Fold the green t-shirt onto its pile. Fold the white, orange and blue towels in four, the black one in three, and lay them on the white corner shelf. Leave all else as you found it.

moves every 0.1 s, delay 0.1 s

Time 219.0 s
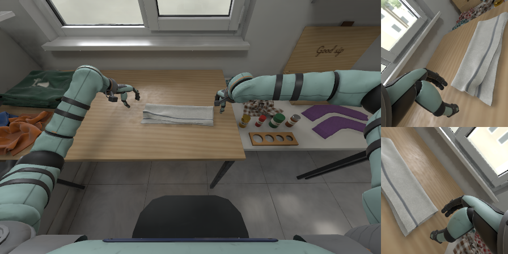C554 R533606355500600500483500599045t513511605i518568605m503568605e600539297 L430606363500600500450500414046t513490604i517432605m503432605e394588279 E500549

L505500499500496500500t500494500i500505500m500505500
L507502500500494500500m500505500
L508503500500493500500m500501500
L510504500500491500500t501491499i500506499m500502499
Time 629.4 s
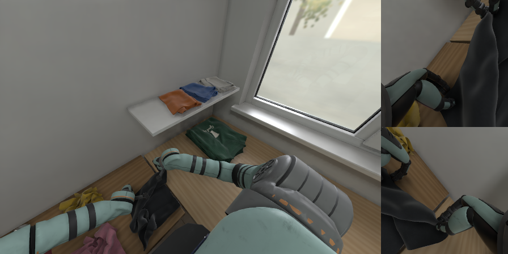C540 R460652341499600501425499566000t511529605i516542605m504541606e551616313 L429666313500600500556500417017t512477605i518447606m503448606e399583246 E460540

Lt500498499i500508499m500507499
Li500507499m500506499
L500501499i500507499m500506499
Li500502500m500506500
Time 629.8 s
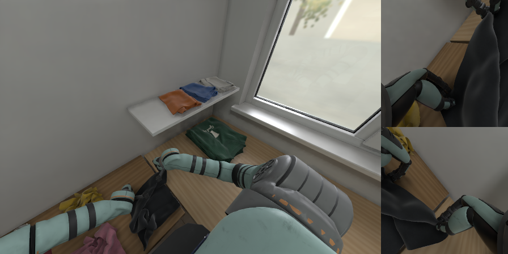C540 R460652341499600501425499566000t511529605i516542605m504541606e551616313 L429666313500600500556500417012t512478605i518453606m503455606e399583246 E460540

Lm500505500
Lt501496500i499504499m500501500
Lt502489498i499508497m501502498
Lt502483495i499512495m501504497
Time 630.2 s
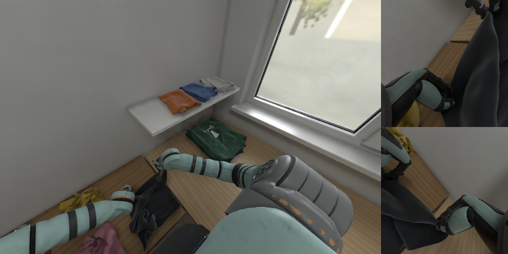C540 R460652341499600501425499566000t511529605i516542605m504541606e551616313 L429666313500600500556500417008t512477605i518455606m503459606e399583246 E460540

Lt502480494i499513495m501506497
Lm500505497
Lt502483494
L499500500t502481494m500507497
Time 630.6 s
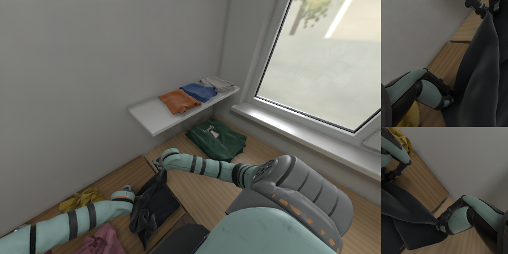C540 R460652341499600501425499566000t511529605i516542605m504541606e551616313 L429666313500600500556500417000t512473604i521463604m504460605e399583246 E460540

Li497506497
hold
L499500500t502483494i498506497m500509496
Li500507496
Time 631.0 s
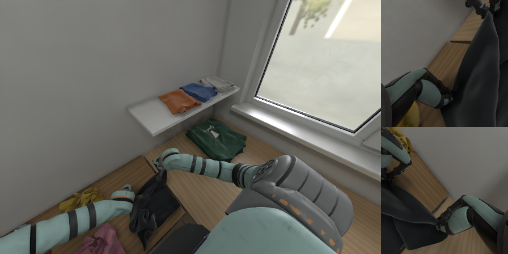C540 R460652341499600501425499566000t511529605i516542605m504541606e551616313 L429666313500600500556500417000t512470604i516465603m504460605e399583246 E460540

hold
hold
L499500500
hold
